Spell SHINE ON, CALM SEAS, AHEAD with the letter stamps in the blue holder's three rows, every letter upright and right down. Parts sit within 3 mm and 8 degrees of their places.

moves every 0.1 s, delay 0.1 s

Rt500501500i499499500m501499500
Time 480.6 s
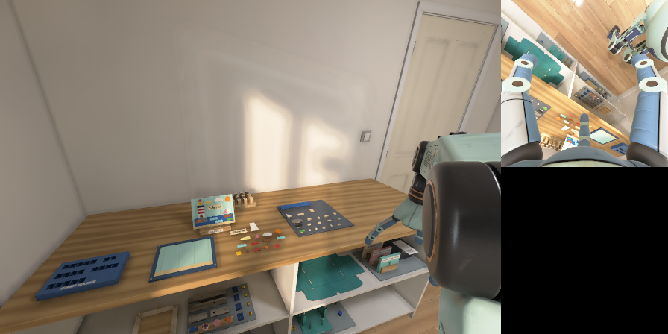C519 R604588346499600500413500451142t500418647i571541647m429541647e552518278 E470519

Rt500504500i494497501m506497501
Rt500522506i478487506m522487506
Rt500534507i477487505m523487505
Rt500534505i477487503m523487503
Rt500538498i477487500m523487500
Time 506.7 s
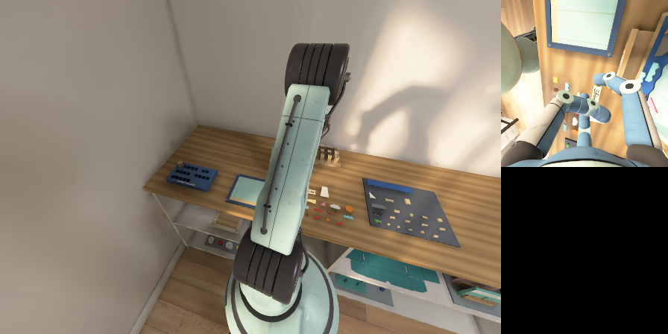C546 R555648386479595479567530568035t500528602i521512647m479512647e535529344 E427546

R549474513499523483500
R535465530502517482500
R524468547504513482500
R519477557505512483500
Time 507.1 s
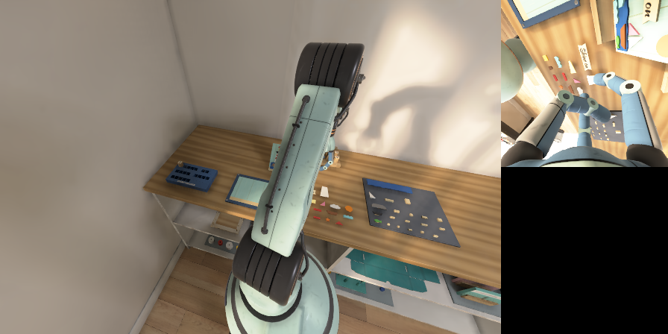C546 R575636394496598482590511543035t500528602i521512647m479512647e540529342 E427546

R518488563506512484500
R518497564507512485500
R518504564508511486500
R517512562509511488500
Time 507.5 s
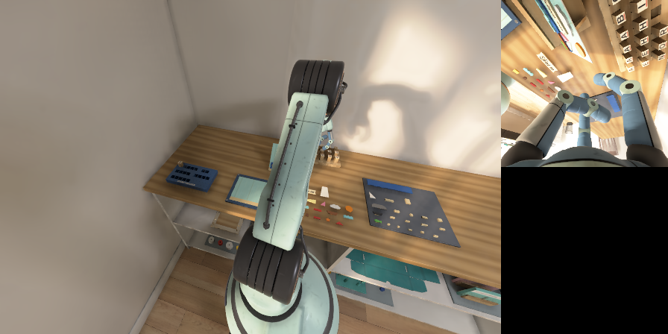C546 R585632424518598490596485523035t500529602i521512647m479512647e540543356 E427546

R516523558509511489500
R514532552509510490500
R511534541508508492500
R508532529506506494500
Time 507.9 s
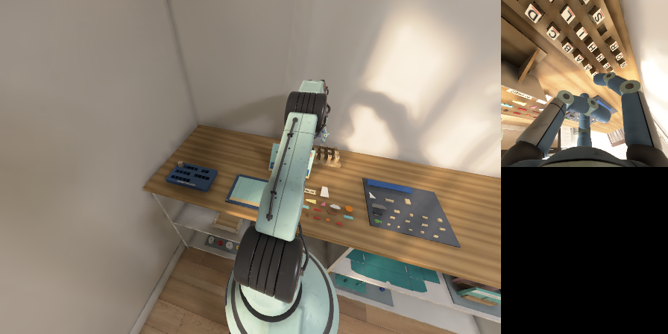C546 R591643446530595498595470506035t500528602i521512647m479512647e542566368 E427546

R505524519504504496500
R503516512503502497500
R502508506
hold
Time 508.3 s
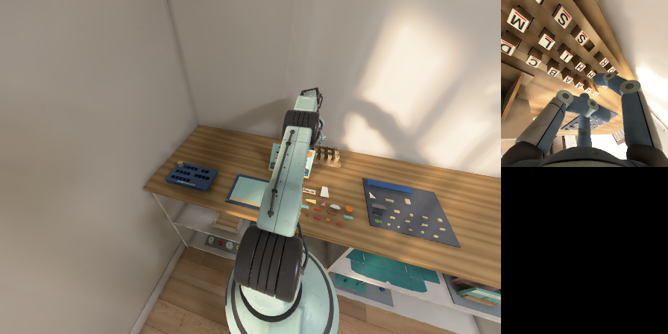C546 R593650452535594500594465500036t500529602i521512647m479512647e543577371 E427546

hold
hold
R500505500
R500511500501500501500
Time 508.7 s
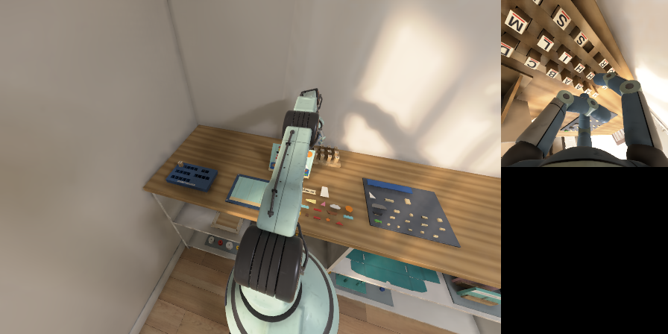C546 R593651452535594500594465501035t500528602i521512647m479512647e543578371 E427546

R501519500
R501524499
R501526500
R500524500
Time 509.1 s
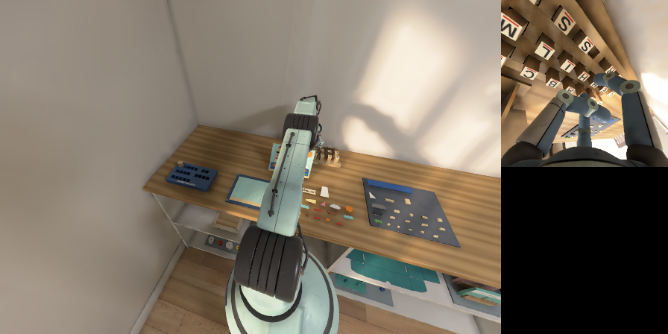C546 R593660452534594501594466500035t500528602i521512647m479512647e543582372 E427546

R500518500
R500512500
R500505500
hold
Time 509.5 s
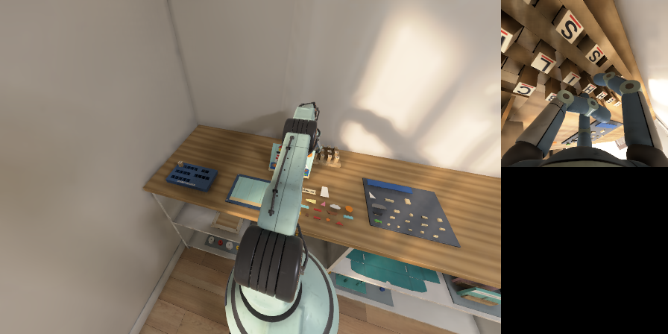C546 R593666452534594501594466500035t500528602i521512647m479512647e544585373 E427546

hold
hold
Ri497498501m504498501
hold
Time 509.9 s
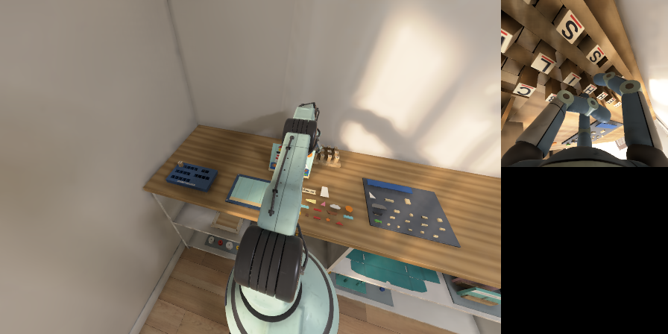C546 R593666452534594501594466500035t500528602i521512647m479512647e544585373 E427546

Ri497498501
Ri496498501m504498501
Ri496498500m504498500
Ri496498500m504498500
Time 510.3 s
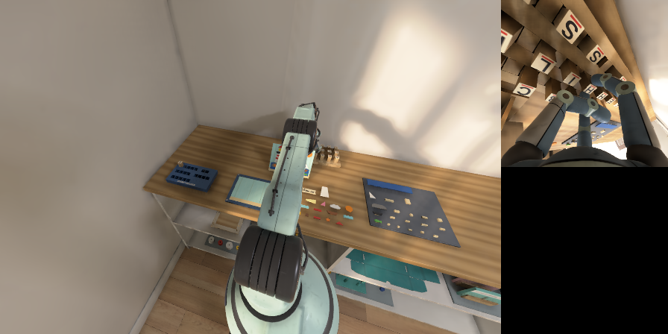C546 R593666452534594501594466500029t500529602i517510649m483510648e544585373 E427546

Ri496498500m504498500
hold
Ri496498500m504498500
Ri495498500m505498500
Ri495498499m505498499
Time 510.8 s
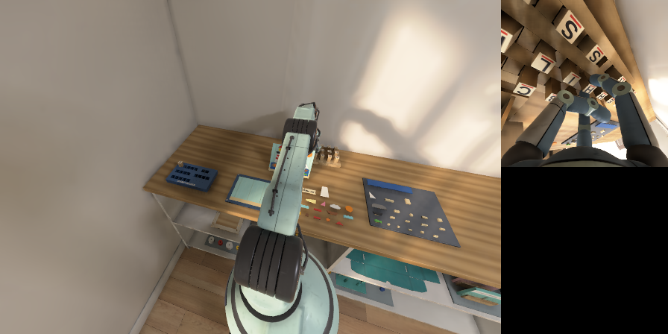C546 R593666452534594501594466500027t500528602i516509650m485508650e544585373 E427546

hold
hold
R500496500
R500489500
R500476500
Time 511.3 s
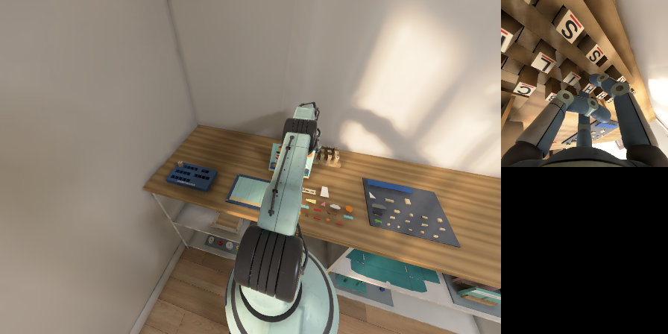C546 R593664452534594501594466500026t500528603i516508650m485508650e543583372 E427546

R499466499500499501500
R498456494500496501500
R497450487499493500500
R494447477499492500500
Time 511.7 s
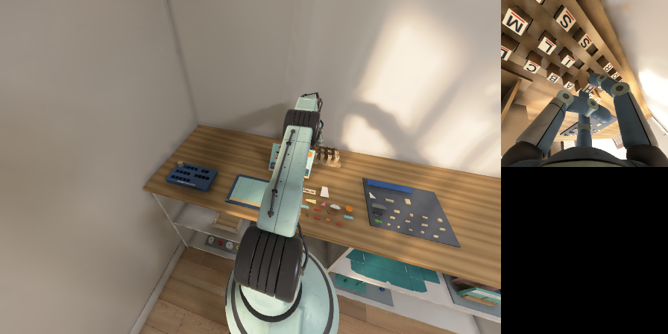C546 R593651451533594502594467503026t500528602i516508650m485508650e543573370 E427546

R490447468499491500500
R487456457500490500500
R485466449500489500500
R483479442499488501500
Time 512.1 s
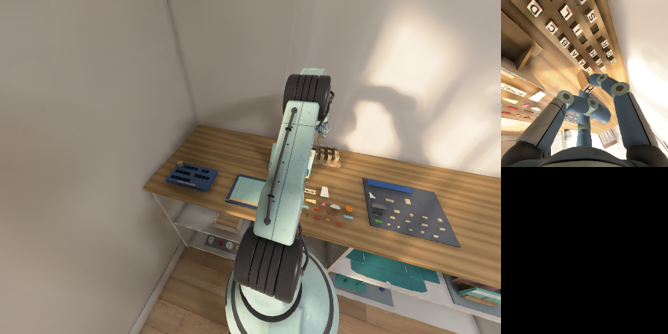C546 R588628435533594508592466518026t500528602i516508650m485508650e535536352 E427546

R482491439498488501500
R481502438498488500500
R481511439499488500500
R483522442499487501500
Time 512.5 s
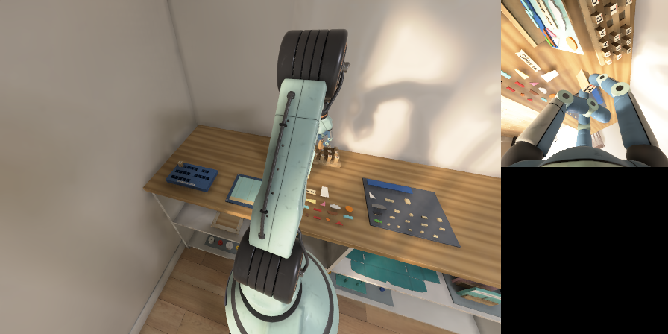C546 R581625412532594513588466533026t500529602i516508650m485508650e529522337 E427546

R483531447498487501500
R475537458498484500500
R464537470499480500500
R451529485499474501500
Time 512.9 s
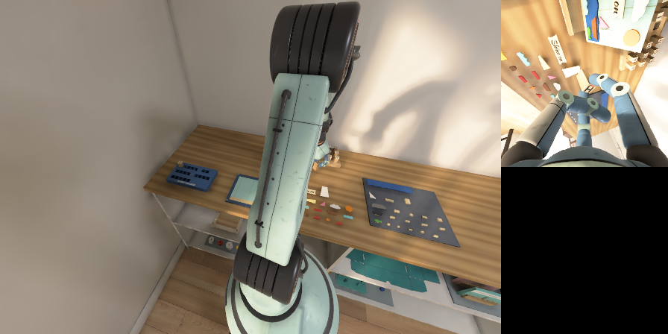C546 R570639388528594520577466554026t500528602i516508650m485508650e524515326 E427546

R442518498499470501500
R437511506499467500500
R436507511499466500500
R436504515499465501500
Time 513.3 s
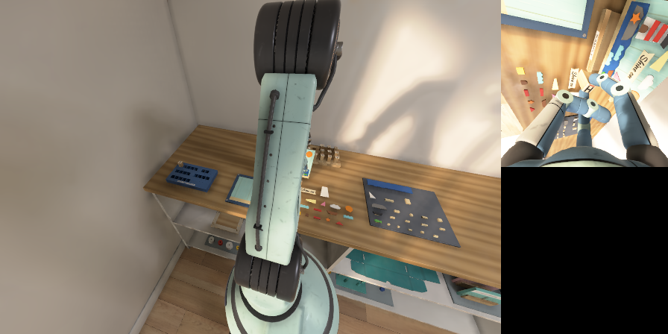C546 R545646387517594529545467583026t500528602i516508650m485508650e517514326 E427546

R436502517500465501500
R436500519500466501500
R435499520500466501500
R435498521500466501500
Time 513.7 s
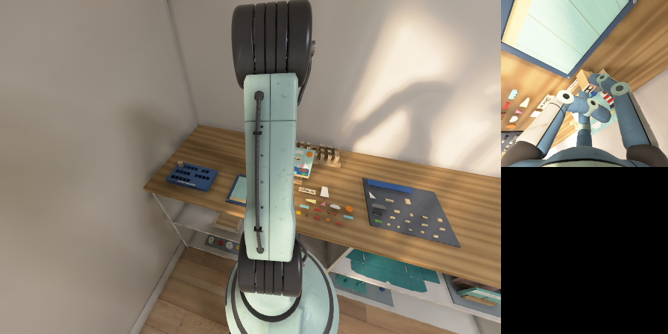C546 R518648394501594533497467594026t500528602i516508650m485508650e508516329 E427546

R436498520500467501500
R435498520499468501500
R436498520499469501500
R436498521500470502500
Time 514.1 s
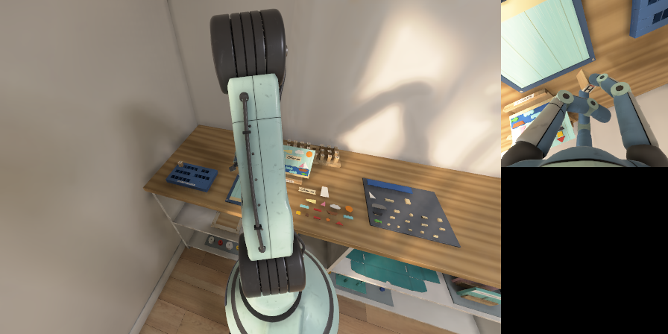C546 R494648401488595530458468585026t500528602i516508650m485508650e502518332 E427546

R436499520500472502500
R436499520500473501500
R436499520500474501500
R435499519500476501500
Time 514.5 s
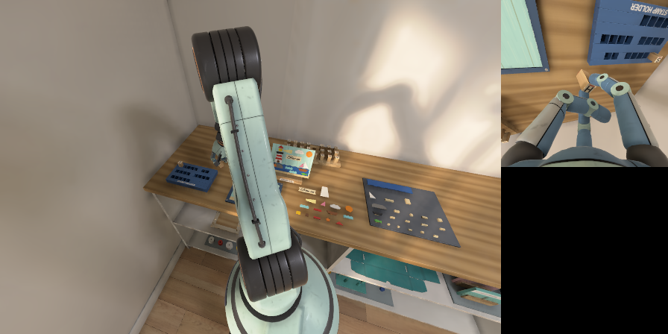C546 R463647410476595520424468557026t500529602i516508650m485508650e491526341 E427546

R437499519500477501500
R438499519500479501500
R441500518500481501500
R449500515500485501500
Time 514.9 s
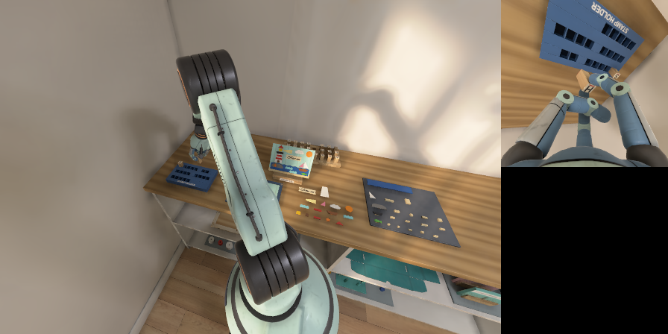C546 R440647417471595512411469532026t500528602i516508650m485508650e483535346 E427546

R459500511500489501500
R472499507501492501500
R484500505501496501500
R493500502500498501500
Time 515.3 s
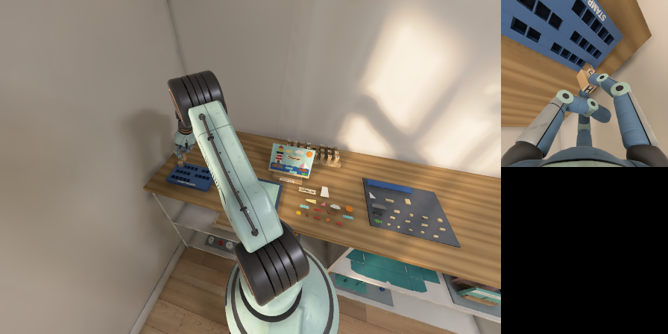C546 R421647422469595507406468514026t500529602i516508650m485508650e474545351 E427546

hold
hold
hold
R500503501500501501500
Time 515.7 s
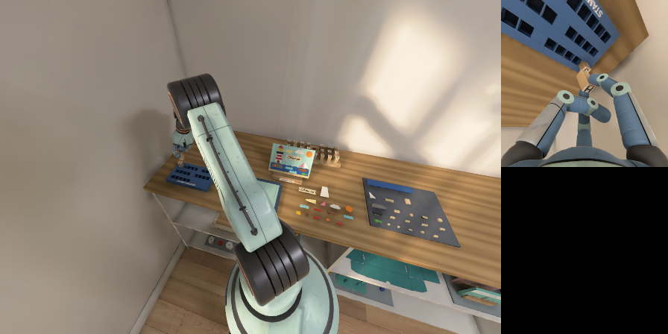C546 R420647422468595506406468513026t500528602i516508650m485508650e474546352 E427546

R500509502499502502500
R500517502498503502500
R500522501498503502500
R500522501
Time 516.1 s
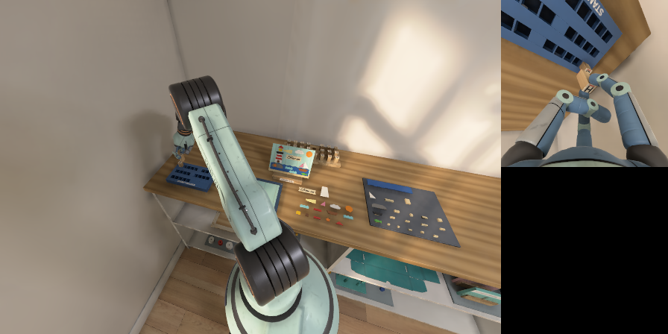C546 R420652423466594505408466517026t500528602i516508650m485508650e474549354 E427546

R501521500
R500516500
R500511500
hold
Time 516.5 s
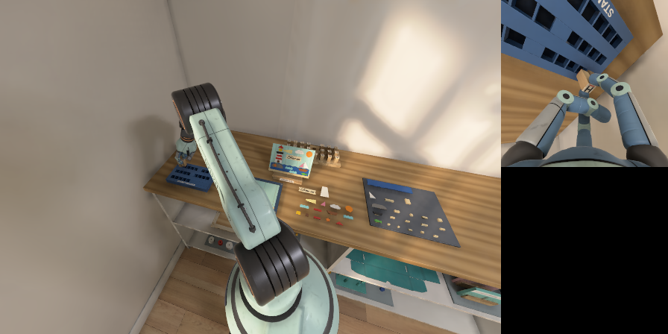C546 R420660423466594505408465518026t500528602i516508650m485508650e473553356 E427546

R500501500
hold
hold
R499502500
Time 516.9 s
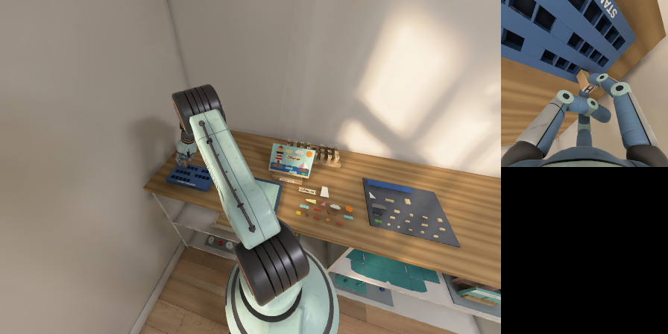C546 R420661423466594505408465518026t500528602i516508650m485508650e473553356 E427546

R499504499500500499500
R500506499
R500507500
R500507500
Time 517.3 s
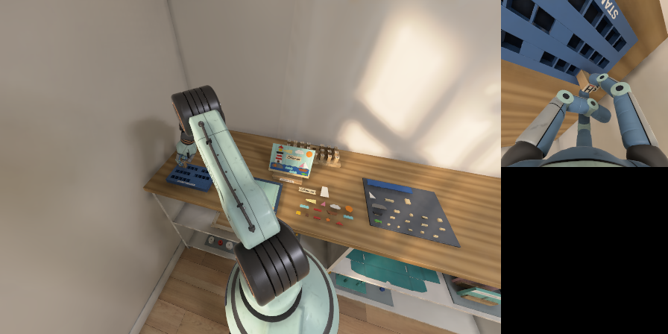C546 R419663423466594505408466518026t500529602i516508650m485508650e472554356 E427546

R500505500
hold
hold
R500500500
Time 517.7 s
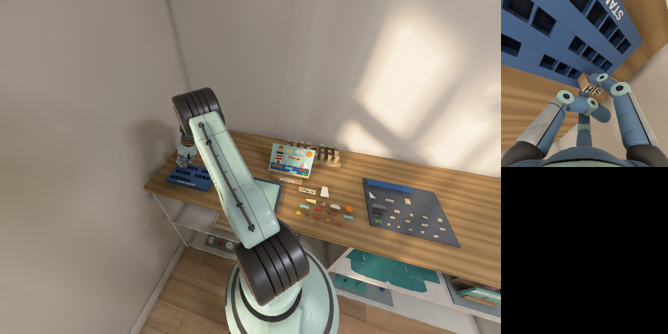C546 R419665423467594505408466518026t500528602i516508650m485508650e472556357 E427546

hold
Ri504503500m496503500
Ri507504500m493504500
Ri509505500m491505500
Ri505503500m495503500
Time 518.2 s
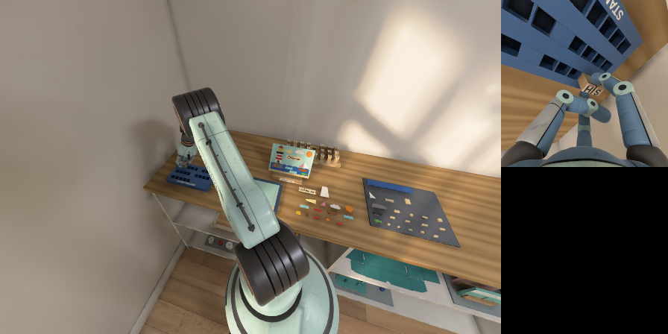C546 R419665423467594505408466518034t500528602i521511650m479511650e472556357 E427546

Ri500501498m499501498
hold
Ri498500497m501500497
hold
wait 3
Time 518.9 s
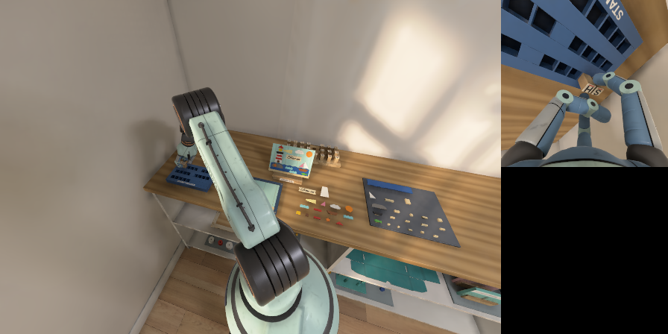C546 R419665423467594505408466518035t500528602i521512647m479512647e472556357 E427546

hold
R500494500
R501487500
R505477499500502500500
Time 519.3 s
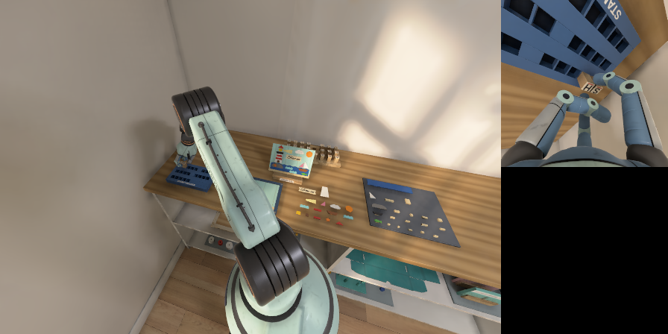C546 R419663423466594505408466518035t500528602i521512647m479512647e472555357 E427546

R511470497500505500500
R527472492500510500500
R544479487500514500500
R557489483499518500500
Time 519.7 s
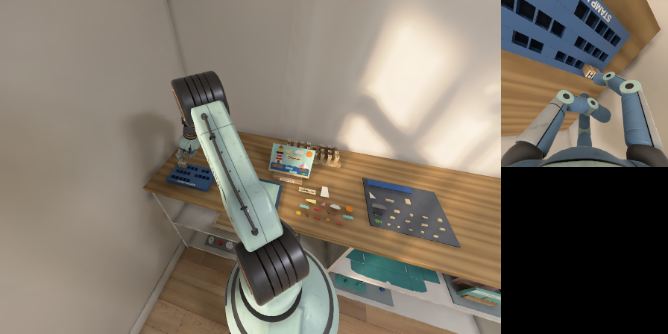C546 R428652421467594509410466528035t500528602i521512647m479512647e477545352 E427546

R562496482499522500500
R563499482500524499500
R563500481500525499500
R563500481500526500500
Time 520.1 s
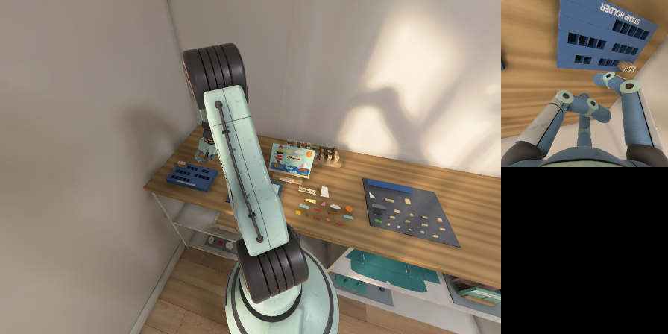C546 R459650412472594521427465559035t500529602i521512647m479512647e490528342 E427546

R563500481499528500500
R563501482499530499500
R564501482500531499500
R563501482500532499500
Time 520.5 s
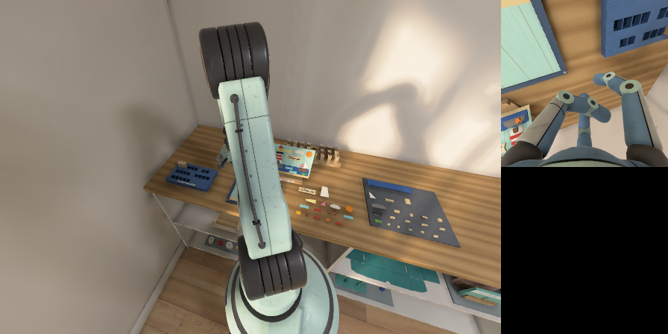C546 R483650405482594529455465582035t500528602i521512647m479512647e498522337 E427546

R563501481499533499500
R563502481499534499500
R563502482500535499500
R554502485500531499500
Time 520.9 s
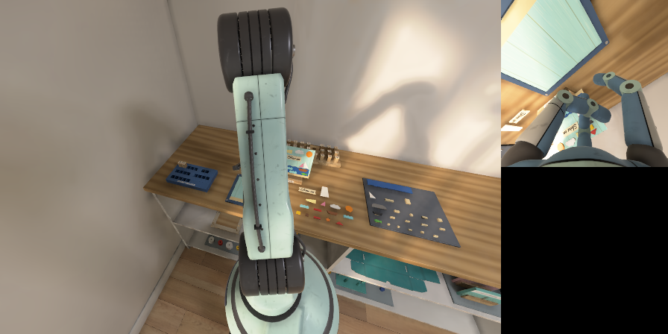C546 R511649397498594534500466594035t500529602i521512647m479512647e506517331 E427546

R544502488500525499500
R539502491500522499500
R541501491499523499500
R547499490499526499500
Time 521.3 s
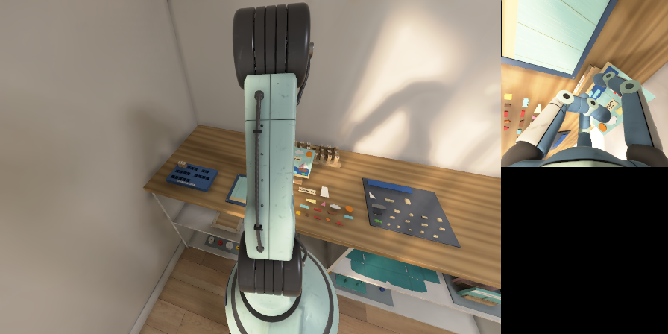C546 R532649391512594532539466586035t500528602i521512647m479512647e513516330 E427546

R551496492500528498500
R556491496500531499500
R561485501499533499500
R553475516499530499500
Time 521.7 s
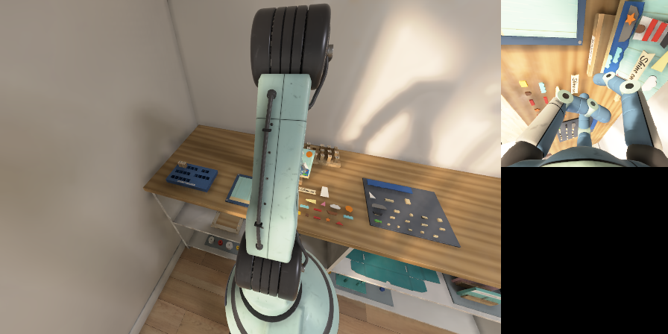C546 R556646389525594523572466561035t500528602i521512647m479512647e521516330 E427546

R540467533500525499500
R527468548500520499500
R521475557500517499500
R518485562500515499500
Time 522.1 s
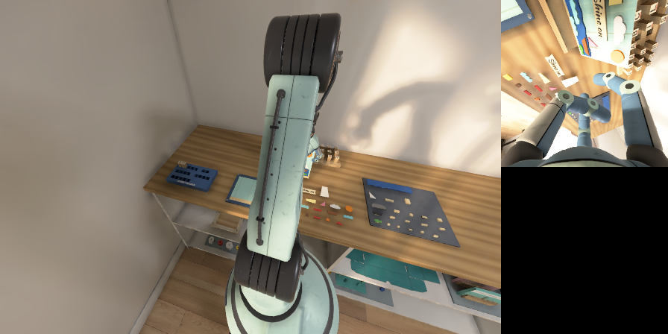C546 R570633407531594513588466535035t500529602i521512647m479512647e525521337 E427546

R518492563500514499500
R519499563500513499500
R519506563501512500500
R518518559501512500500
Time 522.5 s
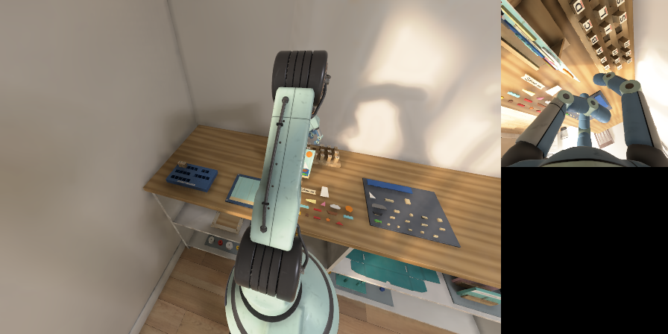C546 R578632434533594505593466517035t500528602i521512647m479512647e531540356 E427546

R516528554501511499500
R512534540501508499500
R507534526502506499500
R504526516502504499500
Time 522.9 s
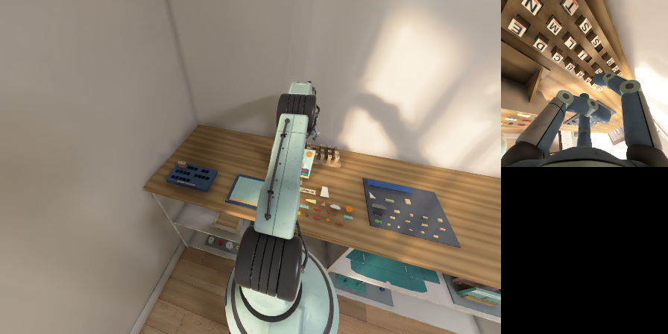C546 R583645452534594500594466503035t500529602i521512647m479512647e537569370 E427546

R503516509501502500500
R502508505
hold
R500500500
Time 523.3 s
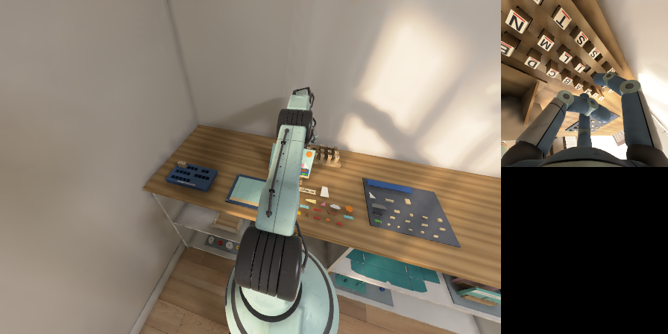C546 R584650455534594500594466501035t500528602i521512647m479512647e538577372 E427546

hold
hold
R500505500500501500500
R500511500
